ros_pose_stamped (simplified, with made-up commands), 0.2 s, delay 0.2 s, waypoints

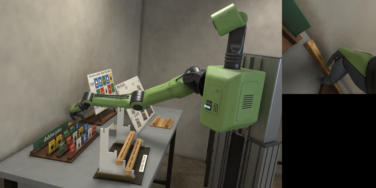R 447 -761 21, -33 -39 -86, 66 -75 9, 24, tips 20 13 126, 20 70 126, 6 34 76, -9 33 68. Base. Camera 837 668 552, -48 -84 -23, -87 48 7
pose: {position: {x: 0.4475, y: -0.7611, z: 0.0211}, orientation: {x: 0.906, y: 0.330, z: -0.229, w: 0.130}}
gripper: {position: 0.0242}
thumb: {thumb_x: 0.0200, thumb_y: 0.0129, thumb_z: 0.1259}
index: {index_x: 0.0202, index_y: 0.0697, index_z: 0.1262}
middle: {middle_x: 0.0057, middle_y: 0.0344, middle_z: 0.0764}
ring: {ring_x: -0.0088, ring_y: 0.0328, ring_z: 0.0675}
base: {forward: 0.0000, left: 0.0000, turn_left: 0.000}

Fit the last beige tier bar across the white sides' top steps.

pose: {position: {x: 0.4481, y: -0.7615, z: 0.0190}, orientation: {x: 0.910, y: 0.326, z: -0.226, w: 0.120}}
gripper: {position: 0.0251}
thumb: {thumb_x: 0.0177, thumb_y: 0.0120, thumb_z: 0.1258}
index: {index_x: 0.0201, index_y: 0.0704, index_z: 0.1262}
middle: {middle_x: 0.0057, middle_y: 0.0341, middle_z: 0.0770}
base: {forward: -0.0001, left: 0.0000, turn_left: 0.000}
